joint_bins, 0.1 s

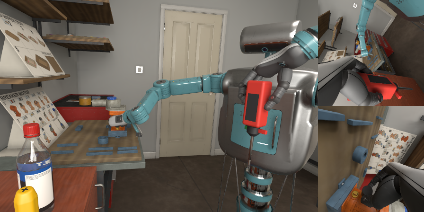R joints 86 52 -98 84 21 -106 42, 508 -539 99, -47 -78 -42, 85 -52 0, 11, tips 15 29 125, 16 66 126, 7 44 69. L joints 102 46 -63 96 113 -77 -55, 504 146 324, 39 -11 -91, 21 98 -3, 36, tips 16 -21 124, 21 -72 125, 5 -71 126. Torso joints 296. Base. Camera 973 330 392, -64 -74 -19, -76 65 3

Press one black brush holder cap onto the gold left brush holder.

128 128 128 128 128 128 128 0 128 128 128 128 128 128 128 128 128 128 128 128 128 128 128 128 56 128 128 128 128 128 128 128 128 128 128 128 128 128
